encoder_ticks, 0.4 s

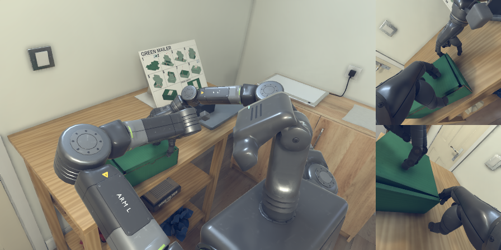R joints 121 32 -128 71 -16 38 115, 648 -124 902, 11 22 -97, 42 87 24, 57, tips 15 11 124, 24 83 125, 6 83 125, -10 40 66, -21 39 60. L joints 124 9 -100 103 70 -83 98, 504 -57 957, 10 0 -99, -99 -3 -10, 58, tips 15 -11 125, 24 -82 125, 7 -85 126, -10 -40 66, -22 -39 59. Torso joints 181. Base. Camera -41 363 1531, 59 -58 -56, -65 -75 9
3427,2416,591,2852,1869,2481,3352,57,15,11,124,24,83,125,6,83,125,-10,40,66,-21,39,60,3462,2151,914,3216,2839,1102,3160,58,15,-11,125,24,-82,125,7,-85,126,-10,-40,66,-22,-39,59,181,0,0,2048

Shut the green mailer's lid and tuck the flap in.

3427,2416,592,2852,1869,2481,3352,57,15,11,124,24,82,126,6,83,125,-11,40,66,-21,39,59,3441,2151,927,3184,2892,1105,3119,57,15,-10,125,24,-83,125,6,-82,125,-10,-41,66,-21,-39,59,181,0,0,2048
